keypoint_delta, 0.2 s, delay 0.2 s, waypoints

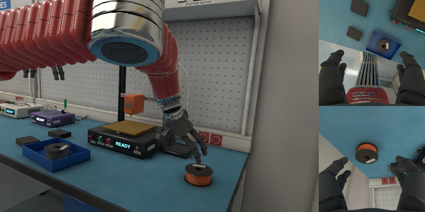R 103 253 683, 34 87 36, -72 -1 69, 112, tips 19 -64 146, 18 64 146, -18 64 147, -18 -64 146. L -488 41 901, 0 100 0, 98 0 -21, 126, tips 18 74 147, 18 -74 147, -18 -74 147, -18 74 147. Camera 1226, 1 15 99, 100 -6 0

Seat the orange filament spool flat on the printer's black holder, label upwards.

R529528505501500498503500500t500499500i500501500m500500500r500499500 L500500501
